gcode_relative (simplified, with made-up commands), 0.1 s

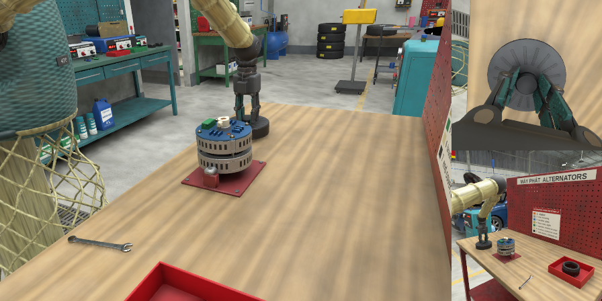R 769 87 65, 0 0 -100, 93 -36 0, 39. Camera 802 -954 424, -10 90 -42, 100 9 -4

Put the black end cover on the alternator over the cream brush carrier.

G91 G1 X-2.0 Y-10.0 Z17.4 A0.0 B0.0 C0.0 S25.3
